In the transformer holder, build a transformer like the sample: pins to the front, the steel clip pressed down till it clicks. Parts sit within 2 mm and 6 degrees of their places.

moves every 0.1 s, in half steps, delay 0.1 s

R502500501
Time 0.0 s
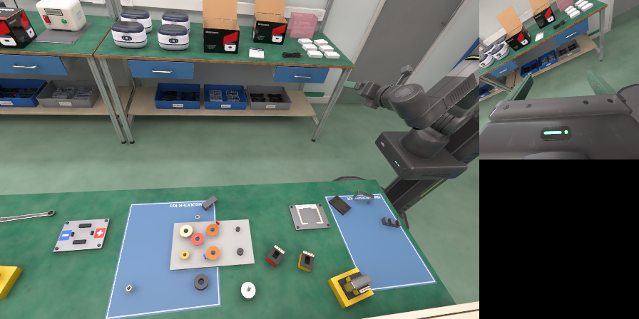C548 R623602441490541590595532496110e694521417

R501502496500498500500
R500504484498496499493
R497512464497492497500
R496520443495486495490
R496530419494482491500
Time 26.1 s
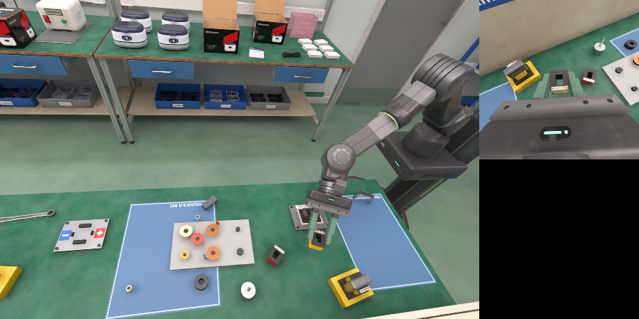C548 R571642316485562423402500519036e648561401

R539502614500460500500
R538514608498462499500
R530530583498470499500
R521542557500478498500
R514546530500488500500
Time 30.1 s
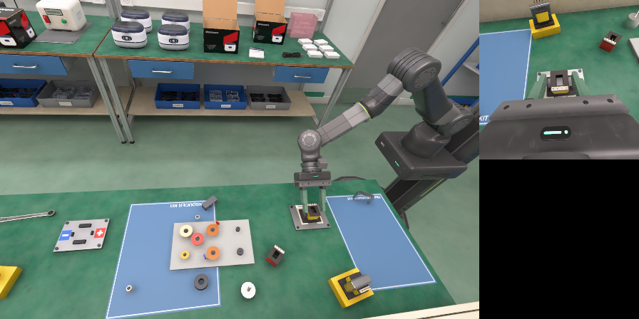C548 R579657343510561421401500487050e640565415

R500444516
R500438516
R500440516
R500454515
R501472510
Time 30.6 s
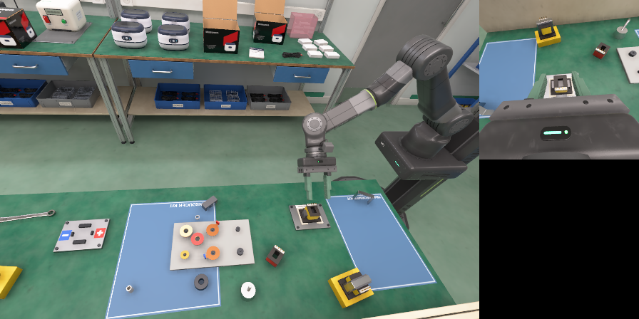C548 R578643347510561421401500488050e644557419

R501486504
hold
hold
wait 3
R502500500
hold
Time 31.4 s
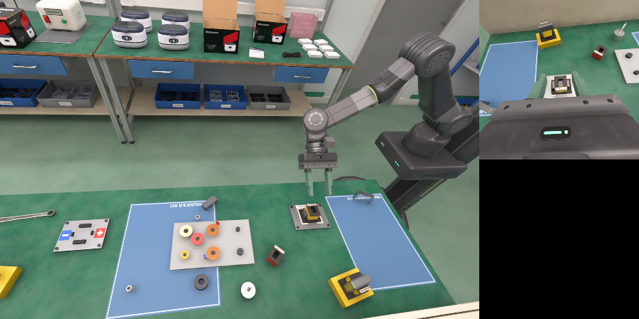C548 R578642347510561421401500487050e644557419

hold
R502498501
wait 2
B504495500
B511487500
B520478500
B527470500
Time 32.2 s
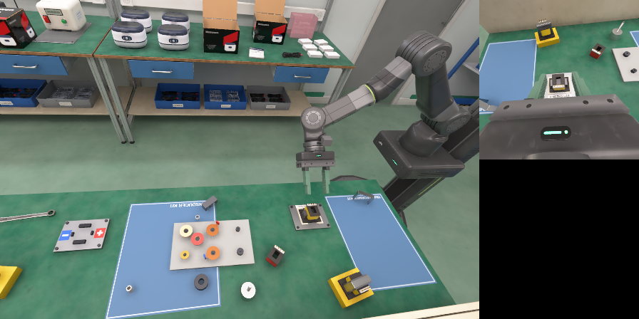C548 R574642351510561421401500488050e639557423

B533463500
B537458500
B541454500
B543452500
B543452500
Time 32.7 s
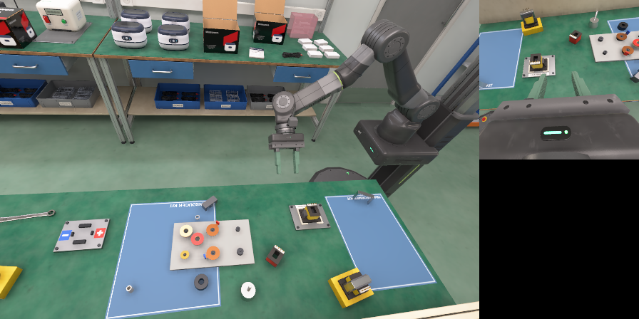C548 R550642372510561421401500487050e616557444

B541453500
B539456500
B535461500
B529468500
B522475500
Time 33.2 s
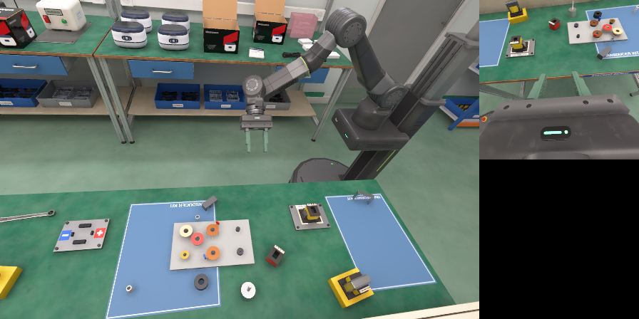C548 R528642393510561421401500487050e594556464

B514484500
B506493500
B503498500
B507499500
B514497500
